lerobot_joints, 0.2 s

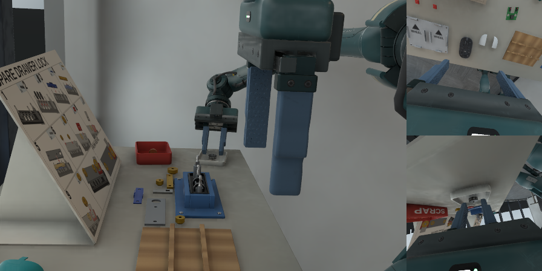R joints 81 80 -111 72 -28 73 -113, 403 -441 29, 13 76 -64, -99 17 0, 31. L joints -30 128 35 99 121 -84 28, 438 342 253, 0 0 -100, 0 -100 0, 110. Torso joints 345. Base. Camera 521 709 360, -8 -97 -25, -100 7 5
{"right_j1.pos": 81.3, "right_j2.pos": 80.4, "right_j3.pos": -110.8, "right_j4.pos": 72.0, "right_j5.pos": -28.2, "right_j6.pos": 72.7, "right_j7.pos": -112.6, "right_grip.pos": 28, "left_j1.pos": -30.5, "left_j2.pos": 127.7, "left_j3.pos": 34.8, "left_j4.pos": 98.7, "left_j5.pos": 121.3, "left_j6.pos": -83.9, "left_j7.pos": 27.9, "left_grip.pos": 100, "t1.pos": 344.7, "forward.pos": 0.0, "left.pos": 0.0, "turn_left.pos": 0.0}

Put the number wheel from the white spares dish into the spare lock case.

{"right_j1.pos": 84.1, "right_j2.pos": 79.5, "right_j3.pos": -116.1, "right_j4.pos": 71.5, "right_j5.pos": -25.9, "right_j6.pos": 71.5, "right_j7.pos": -114.9, "right_grip.pos": 28, "left_j1.pos": -30.4, "left_j2.pos": 127.8, "left_j3.pos": 34.8, "left_j4.pos": 98.7, "left_j5.pos": 121.4, "left_j6.pos": -84.0, "left_j7.pos": 27.9, "left_grip.pos": 100, "t1.pos": 344.0, "forward.pos": -0.2, "left.pos": -0.1, "turn_left.pos": 0.0}
